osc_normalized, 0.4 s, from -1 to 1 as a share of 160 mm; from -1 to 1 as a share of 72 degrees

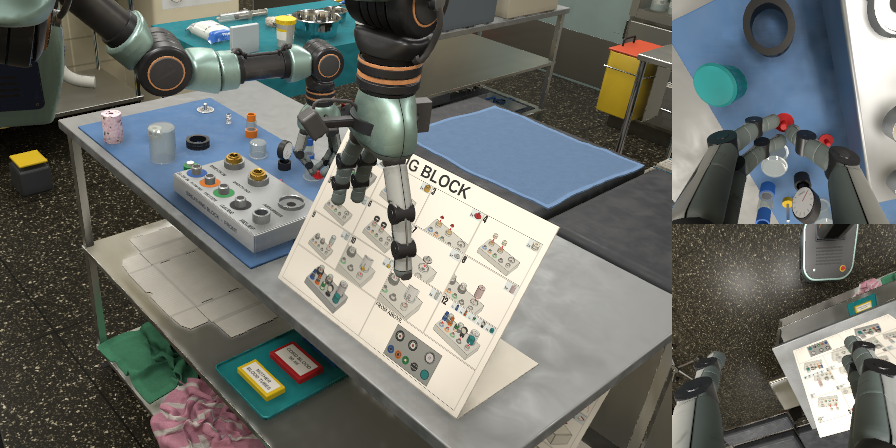R 410 -385 364, 0 0 -100, 0 100 0, 126, tips 0 -75 146, 12 74 147, -12 74 147. L 602 327 64, 1 0 -100, -100 4 -1, 1, tips 0 10 145, 12 -13 147, -12 -4 145. Base. Camera 139 -960 736, 32 80 -51, 94 -34 6

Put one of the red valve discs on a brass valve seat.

[-0.002, 0.000, 0.001, 0.000, 0.000, 0.000, -1.00, 0.000, 0.000, 0.000, 0.000, 0.000, 0.000, 0.000, 0.000, 0.000, -0.400, -0.019, 0.288, 0.000, 0.002, 0.000, 1.00, 0.000, 0.000, 0.000, 0.000, 0.000, 0.000, 0.000, 0.000, 0.000, 0.000, 0.000, 0.000]
